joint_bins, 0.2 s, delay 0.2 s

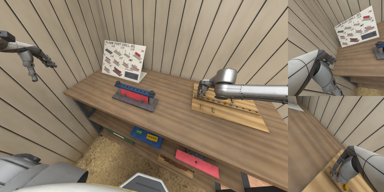R joints 86 65 -101 108 50 -47 79, 713 -242 49, 0 0 -100, 100 8 0, 2, tips 16 37 134, 18 63 135, 7 47 73, -11 45 64. L joints -10 81 50 129 79 -102 45, 415 561 284, 0 0 -100, -94 -35 0, 104, tips 9 10 133, 25 -112 135, 6 -113 135, -11 -113 131. Torso joints 658. Base. Camera 134 21 511, 70 17 -69, 24 -97 0

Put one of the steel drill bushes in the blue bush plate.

139 125 127 134 136 122 129 0 128 128 128 128 128 128 128 128 127 128 128 128 128 128 128 128 128 128 128 255 128 128 128 128 128 128 128 128 128 128 128 128 128 128 128 128
